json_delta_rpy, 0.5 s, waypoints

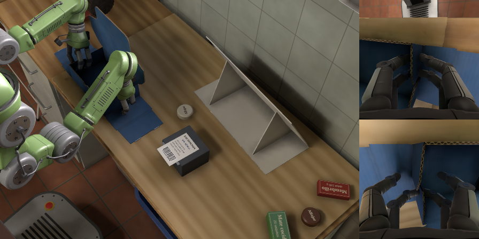R 494 -102 43, 5 24 -97, 17 96 24, 75, tips 18 -46 147, 18 46 147, -18 9 139, -18 -6 138. L 503 137 38, -31 -21 -93, 9 97 -25, 0, tips 16 5 146, 18 -11 138, -18 -9 139, -18 5 137. Base. Camera -92 -913 1298, 43 39 -82, 67 -75 0

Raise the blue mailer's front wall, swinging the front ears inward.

{"right": {"position": {"x": -0.5, "y": 0.7, "z": -5.4}, "rotation": {"roll": 0.1, "pitch": 0.7, "yaw": 0.2}, "grip": 0.15, "thumb": {"thumb_x": 0.0, "thumb_y": 35.5, "thumb_z": -1.6}, "index": {"index_x": 0.0, "index_y": -26.8, "index_z": -3.0}, "middle": {"middle_x": 0.0, "middle_y": -16.3, "middle_z": -8.4}, "ring": {"ring_x": 0.0, "ring_y": 14.3, "ring_z": -7.1}}, "left": {"position": {"x": -4.0, "y": 0.8, "z": -11.4}, "rotation": {"roll": -0.2, "pitch": 0.6, "yaw": -0.2}, "thumb": {"thumb_x": 1.1, "thumb_y": -6.1, "thumb_z": -1.8}, "index": {"index_x": 0.0, "index_y": 16.2, "index_z": -7.2}, "middle": {"middle_x": 0.0, "middle_y": 16.1, "middle_z": -8.3}, "ring": {"ring_x": 0.0, "ring_y": -12.2, "ring_z": -5.5}}, "base": {"forward": 0.0, "left": 0.1, "turn_left": 0.0}}
